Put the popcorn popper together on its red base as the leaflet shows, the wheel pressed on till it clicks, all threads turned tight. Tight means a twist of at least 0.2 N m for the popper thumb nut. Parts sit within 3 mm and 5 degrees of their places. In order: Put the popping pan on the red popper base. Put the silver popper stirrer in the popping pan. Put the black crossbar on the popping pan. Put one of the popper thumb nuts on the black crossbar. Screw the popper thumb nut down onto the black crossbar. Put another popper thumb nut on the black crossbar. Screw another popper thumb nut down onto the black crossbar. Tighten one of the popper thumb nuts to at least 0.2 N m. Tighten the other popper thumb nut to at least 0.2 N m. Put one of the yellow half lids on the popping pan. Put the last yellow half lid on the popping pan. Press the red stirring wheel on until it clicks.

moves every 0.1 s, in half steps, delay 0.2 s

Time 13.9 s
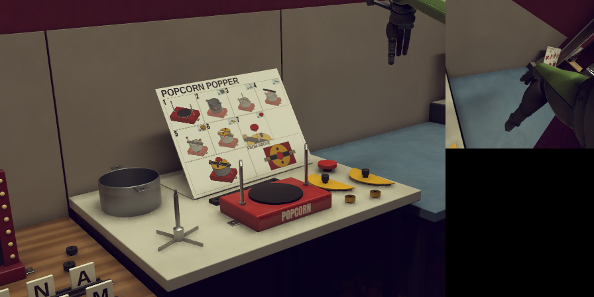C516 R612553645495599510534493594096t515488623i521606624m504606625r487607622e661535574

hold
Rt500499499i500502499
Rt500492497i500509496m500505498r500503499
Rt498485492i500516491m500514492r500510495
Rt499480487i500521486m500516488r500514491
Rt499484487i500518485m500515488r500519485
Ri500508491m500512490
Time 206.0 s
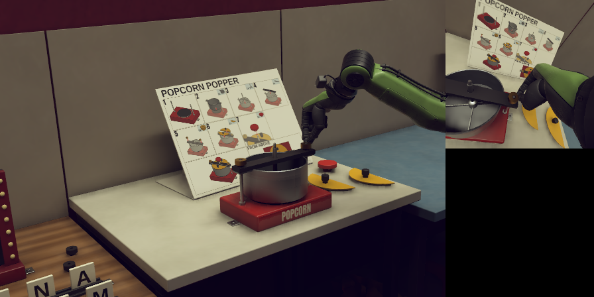C516 R546593581479598496465496593000t512552617i516554624m507545562r490543556e632579554

R487498477499502509500i509459473
R487500477497506514500t509521486
R492500478496510518500t509517489i510458472
R492500479494512524500
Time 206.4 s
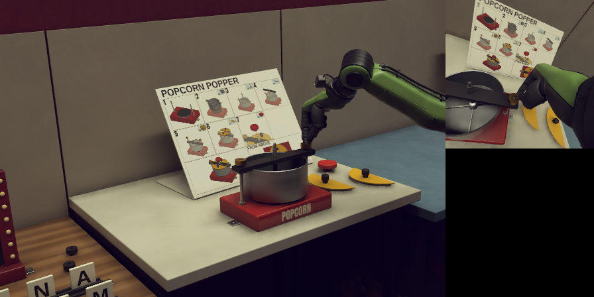C516 R545593581476597496466496594000t510556615i516553625m507545562r490543556e632579554

R492500479495508521500i510458471
R492500478498502511500
hold
R495498493502500499500
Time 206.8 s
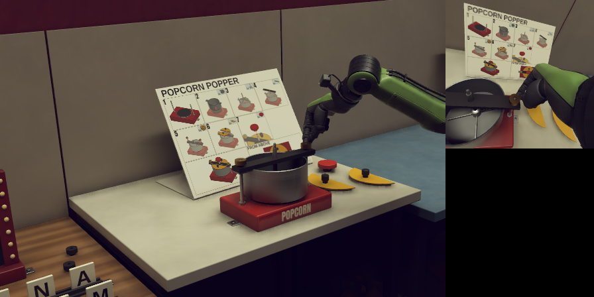C516 R545593581463593496476495597000t509556615i516554625m507546562r490543556e637581555

hold
R495498487t510517488i510460473
Rt510517487i510461474
Ri510462475
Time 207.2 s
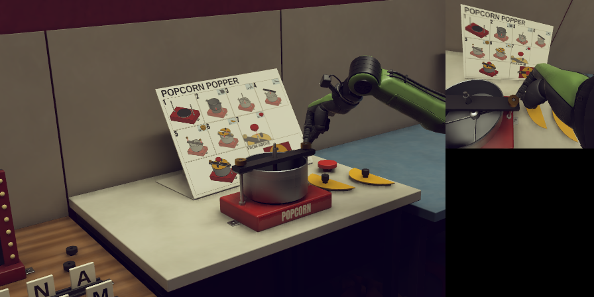C516 R545594582463593497477494597000t509556615i517550624m507546562r490543556e637581556

R498498494500500500500t509517487i511462475
Rt508511492i510467482m500501498r500501498
Rt506504496i507477488
Rt505498500i505486493m500501498r500501498
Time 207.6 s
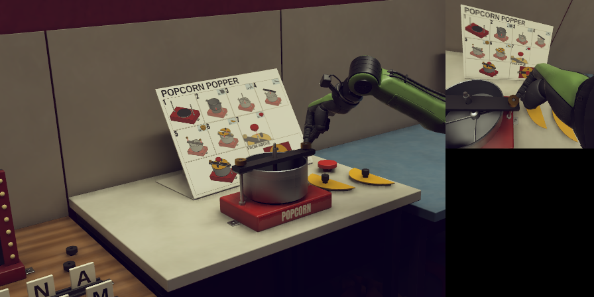C516 R545593582463593497477494597000t509555615i517548624m507545562r490543556e637581556

Rt504491504i504495498m500501498r500501498
Rt504485505i503503501m500500499r500501499
R500498496500500500500m500498503r500499502
Rt502491503m500498505r500499504
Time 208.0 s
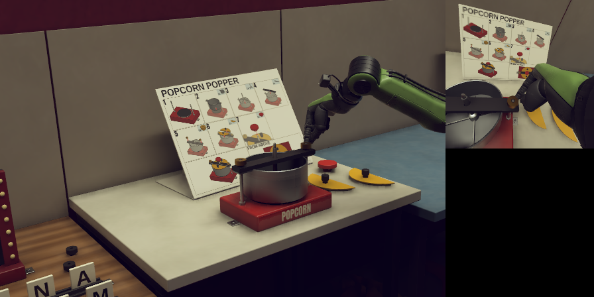C516 R545593583463593497478494597000t509549616i519548625m507547559r490544553e637580556

Rt503495503i500498500m500498506r500498505
Rt503497503i499498499m500499505r500499504
R499500498500500500500i499497499
Rt504497503i499497499r500500502
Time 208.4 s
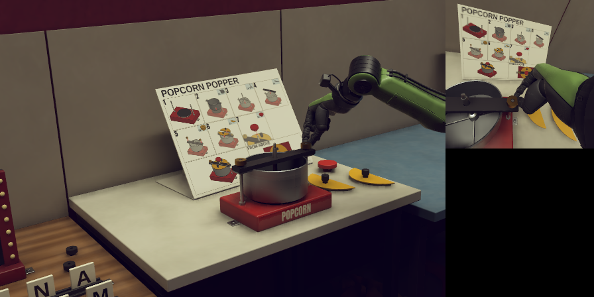C516 R546593583463593497479494597000t510541619i520551625m507544564r490542557e637580556

Rm500500501
Rt504498502i499498499
hold
Rt504494502i499502501m500500502r500499501
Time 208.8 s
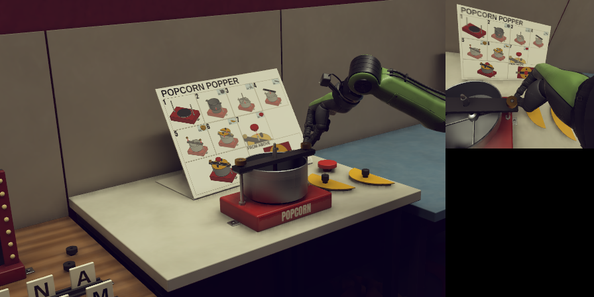C516 R546593583463593498479494598000t510541621i519549625m507544568r490542560e637580556

Rt504485503i498514503m500500504r500499503
Rt504478503i499524502m500500506r500499505
Rt504477503i498522500
Rt505474503
R496502491t506472504i498505498
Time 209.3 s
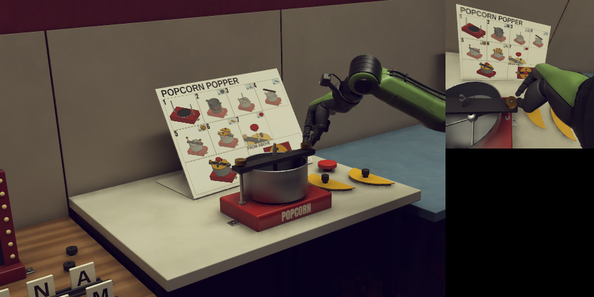C516 R546593584463593498479494598003t511537621i517567628m507544573r490541564e637580557

Rt507470504
Rt508467503
R497502486t510464503
Rt511463502
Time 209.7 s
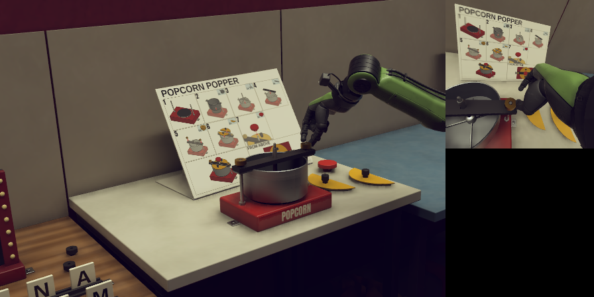C516 R546593584463593498479494598010t511534621i515575625m507544574r490541566e637580557

Rt511462502
Rt512460501
Rt514459500
Rt511485499
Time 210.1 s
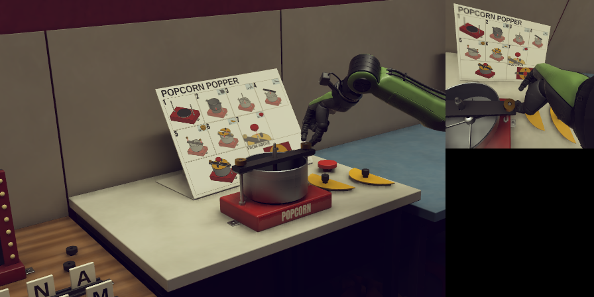C516 R546593584463593497479495598021t510523623i515575625m507544574r490541566e637580556

R503502507t497516502
R508500510t493523502
R506498504t493520501
Rt495510499
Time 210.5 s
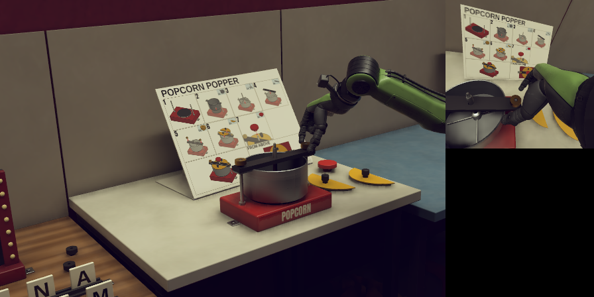C516 R545593582463593497478494597041t522503625i515575625m507544574r490541566e637580556

hold
R500500500t498504499
R499498498t499504500
R496480489500496500500
